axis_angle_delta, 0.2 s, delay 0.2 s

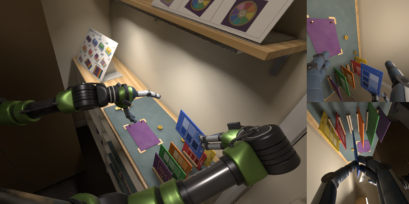R 629 -150 1115, -10 67 -73, -99 -4 10, 0, tips 0 -7 144, 12 7 147, -12 7 147. L 522 90 1100, 75 -4 -66, 65 -13 75, 126, tips 0 72 146, 12 -71 147, -12 -71 147. Camera 263 -350 1527, 44 66 -61, 87 -48 11

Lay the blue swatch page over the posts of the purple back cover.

right position: -1.8 7.0 -1.2; rotation: 0.17 0.98 -0.08 19.0; thumb: 0.0 2.1 -1.2; index: 0.0 -1.7 -0.8; middle: 0.0 -1.7 -0.9
left position: 0.0 0.0 0.0; thumb: 0.0 0.0 0.0; index: 0.0 0.0 0.0; middle: 0.0 0.0 0.0
